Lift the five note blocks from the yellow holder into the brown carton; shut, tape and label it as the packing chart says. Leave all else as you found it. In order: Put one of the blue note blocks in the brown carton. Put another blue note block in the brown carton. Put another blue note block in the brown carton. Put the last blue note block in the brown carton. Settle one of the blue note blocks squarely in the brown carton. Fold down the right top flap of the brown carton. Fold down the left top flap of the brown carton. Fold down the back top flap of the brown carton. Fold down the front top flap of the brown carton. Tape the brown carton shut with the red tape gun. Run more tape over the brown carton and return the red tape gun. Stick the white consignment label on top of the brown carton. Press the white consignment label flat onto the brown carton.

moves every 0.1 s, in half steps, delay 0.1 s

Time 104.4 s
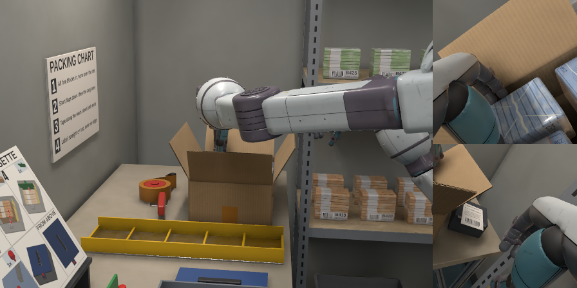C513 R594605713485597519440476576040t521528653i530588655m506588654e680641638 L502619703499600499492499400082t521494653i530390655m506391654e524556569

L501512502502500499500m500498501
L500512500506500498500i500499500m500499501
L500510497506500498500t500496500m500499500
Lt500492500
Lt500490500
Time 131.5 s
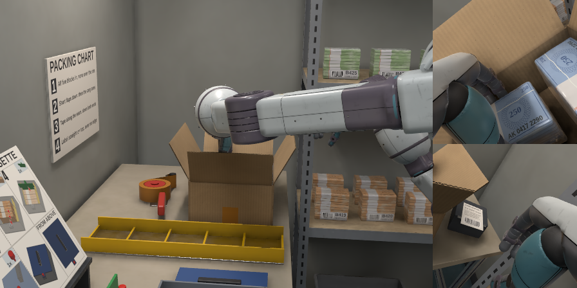C513 R593605714485597519440476576040t521528653i530588655m506588654e680641638 L506626698500600500487500401076t522491653i530395655m506395655e519556562

Lt500504500i500495500m500495500
Li500497500
Lt499501500m500496500
Lm500496500
Lt499499500
Lt500499500
Lm501496499
hold
R497494502499500498500 L501496502m500495499
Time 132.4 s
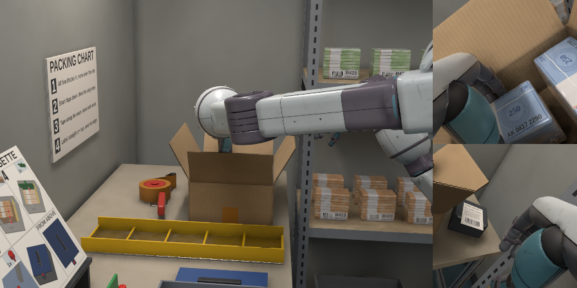C513 R593605714485597519440476576040t521528653i530588655m506588654e680641638 L505626698500600500487500401082t521494653i530390655m506392654e519557562

R479460509491504494500 L501480502m500495500
R461424515483508488500 L500462500t500501500i500499500m500493500
R455414520482510486500 L495446494t500505500i500495500m500490500
R458428517482508486500 L493446485t500508500i500492500m500491500
R459438516483508488500e457422618 L493440475t500510500i500490500m500493500e475464471
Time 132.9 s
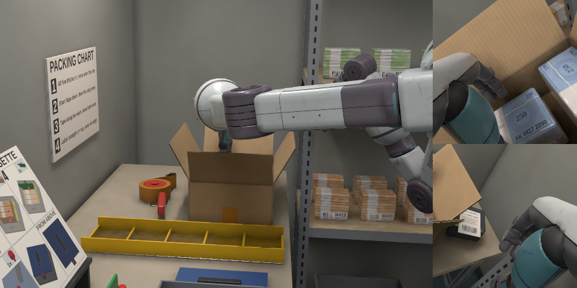C513 R587592716493599510442488581040t521528653i530588655m506588654e668633658 L505618697500600500487500401092t521497653i530387655m506382654e517553561

R447440520487506490500e496398629 L489432453t500511500m500494501e465456451
R435450530490504493500e514386623 L482426431t500510499i500491499m500492500
R418472538493502498500e515392602 L479426420499498498500t500508498i500492499m500493500
R404490543e516396586 L478428419
R400502547e513396576 L475428418i500497499
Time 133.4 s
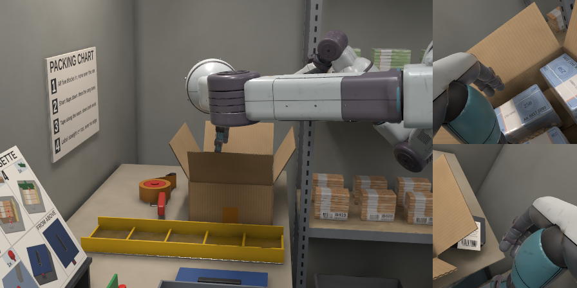C513 R573581722501600500445500584040t521528653i530588655m506588654e664609687 L502603684499600500487500401119t521511652i530373654m506371654e508543546

R401504548e496404564 L477432417i500499500
R401504548501500504500e462438539 L481440413499498498500
R400506547e431474518 L484456407
R397508543 L482472398
R399514542 L482490395
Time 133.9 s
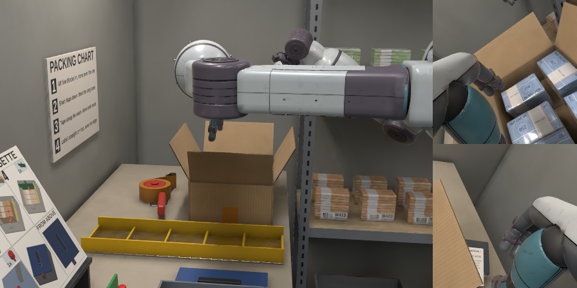C513 R545581735502600500445501584040t521528653i530588655m506588654e657589702 L497586660499600500489500401119t521514651i530370653m506370654e500534524

R416528534 L486504400e489504403
R439550526 L489520413e494508416
R468580514 L495554444e499526446
R486592505 L501576474e500540477
R497566502 L502558496e502530496
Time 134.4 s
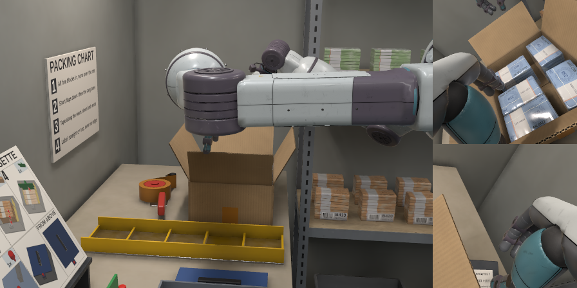C513 R529593742501600500445501584040t521528653i530588655m506588654e643590700 L494592639500600500489500401119t521514651i530370654m506370654e497536501

L500520503e500508500
L498496501
hold
hold
hold
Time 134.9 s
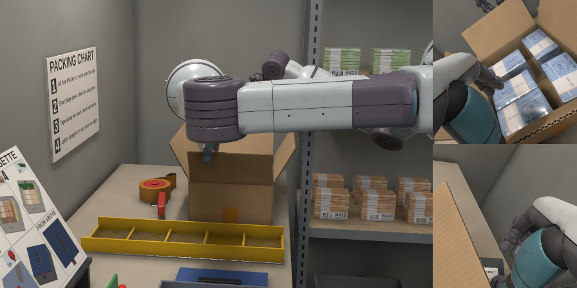C513 R529599742500600500445500584040t521528653i530588655m506588654e646594698 L494597639500600500489500401119t521514651i530370654m506370654e497540501

R498502501 L500498503
R497502500
L498496501
hold
hold
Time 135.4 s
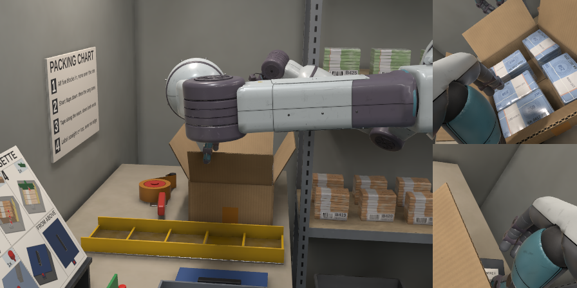C513 R529599742500600500445500584040t521528653i530588655m506588654e645594698 L494597639500600500489500401119t521514651i530370654m506370654e497539501

hold
hold
R496494458
R489488413
R485492388
R484502387t501499500 L500500503
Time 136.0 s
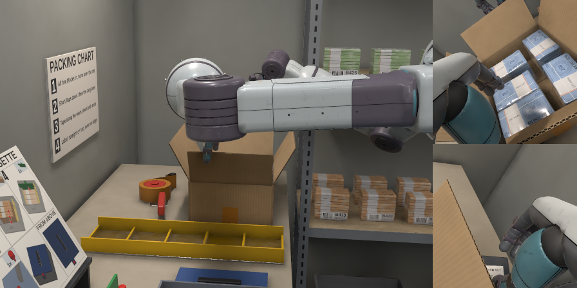C513 R528597734500600500445500584039t521529653i530588655m506588654e644596697 L494597640500600500489500401119t521514651i530370654m506370654e497539501

R486518390 L504498532
R488532399t501498500 L508496567
R490548422 L511496587e508496582
R493564445 L511500590e512496584
R495576464t503495501 L511512587t501495502e514504585
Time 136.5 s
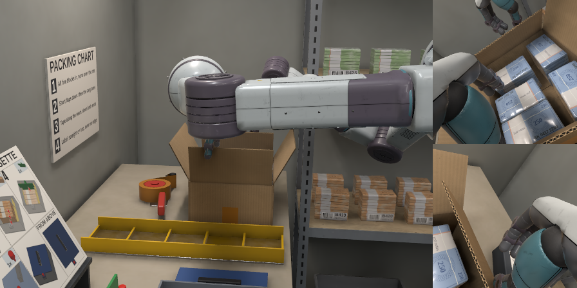C513 R525602708499600501445499584037t519531652i530588655m506588654e641604691 L495596650500600499489500401119t521518650i530370654m506370654e498539512

R495582474t503495501 L510524585t501494502e516514581
R496556488 L508524582t501494502e518514577
Rt501497501 L507524578e522514571
L506532561504500502500e521520557
L507542545t499494502e518526539
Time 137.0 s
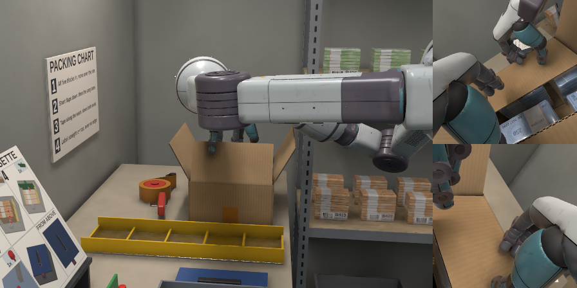C513 R524616703500600500445500584041t522527653i530588655m506588654e644609686 L498600671501600499489499401119t522516651i530370654m506370654e503541533

L505552529t499493502e514532525
L504560522504500499500t499493502e511538517
L501564517t501494501e507538510
L501560514506500501500e509538508
Rt500498500 L500540507e505526504
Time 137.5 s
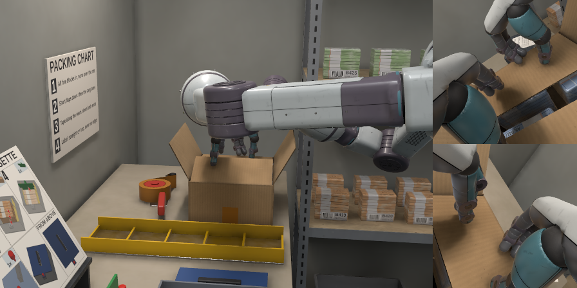C513 R524616703500600500445500584041t522527654i530588655m506588654e644609686 L499612679501600501489501401119t521511652i530370654m506370654e506549542

hold
Rt499501500
hold
Rt499501500 Lt501497500
hold
Rt499501500 Lt502497501
